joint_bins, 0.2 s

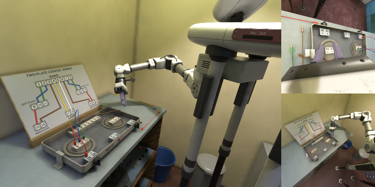R joints 18 101 -101 98 143 -82 21, 553 286 131, -66 13 -74, -53 62 58, 30. Torso joints 674. Base. Camera -227 710 539, 77 -53 -35, -54 -84 9

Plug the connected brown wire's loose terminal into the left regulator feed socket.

137 130 121 135 126 122 169 70 129 128 128 128
